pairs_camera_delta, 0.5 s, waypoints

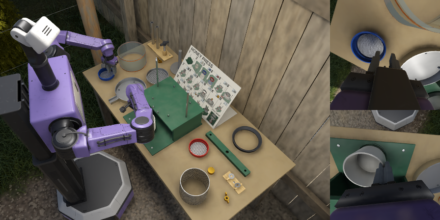R -149 31 1590, 1 59 80, -77 -51 39, 4. L -345 -254 1847, 1 60 80, 91 33 -25, 30. Base. Camera 1394, -1 -59 -80

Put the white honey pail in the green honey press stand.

R: position x=+0 y=+14 z=+16 rotation rx=+0.0 ry=-0.1 rz=+0.1 grip=-4 | L: position x=-1 y=+24 z=+28 rotation rx=+0.0 ry=-0.1 rz=-0.1 | base forward=+0 left=+0 turn_left=-0.1
